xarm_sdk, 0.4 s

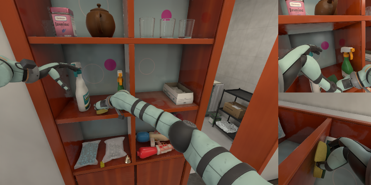R 695 79 1221, 80 5 -60, -1 100 8, 24, tips 13 23 104, 18 64 105, 3 55 103. L 579 158 1428, 27 -72 -64, -91 2 -41, 81, tips 13 22 96, 18 -101 98, 4 -101 98. Head -10 22. Camera 91 -16 1558, 91 -17 -39, -18 -98 0
right.set_servo_cartesian([695.2, 79.5, 1221.2, 172.3, 53.0, 174.2])
right.set_gripper_position(252)
right.move_thumb(12.8, 23.0, 104.2)
right.move_index(17.6, 64.3, 105.1)
right.move_middle(3.3, 54.7, 103.4)
left.set_servo_cartesian([578.6, 158.3, 1427.8, -147.6, -40.3, -113.7])
left.set_gripper_position(850)
left.move_thumb(13.1, 22.2, 96.4)
left.move_index(17.8, -100.6, 97.5)
left.move_middle(3.6, -101.0, 98.2)
head.move(-10.5, 22.0)

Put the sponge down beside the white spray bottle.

right.set_servo_cartesian([697.1, 79.0, 1218.4, 172.8, 52.9, 174.5])
right.set_gripper_position(226)
right.move_thumb(13.3, 21.5, 104.2)
right.move_index(17.6, 65.3, 105.1)
right.move_middle(3.3, 64.2, 105.4)
left.set_servo_cartesian([579.5, 158.7, 1427.5, -147.7, -40.3, -113.7])
left.move_thumb(13.0, 22.3, 96.3)
left.move_index(17.9, -100.6, 97.7)
left.move_middle(3.3, -101.8, 97.8)
